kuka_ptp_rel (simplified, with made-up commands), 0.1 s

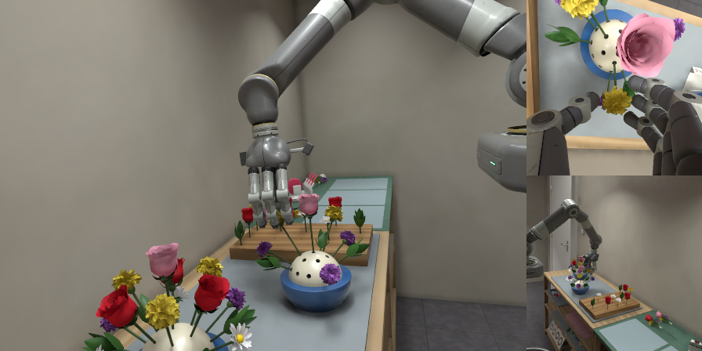R joints 24 43 39 101 -39 59 -91, 585 85 204, -10 13 -99, -15 98 14, 46, tips 0 -33 175, 30 27 176, 0 36 179, -30 27 177. Torso joints 865. Base. Camera 321 837 426, 35 -92 -16, -94 -34 -9

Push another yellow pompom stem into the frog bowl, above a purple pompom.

GRIP(44.1)
SET_index({index_x 0.0, index_y 1.8, index_z 0.2})
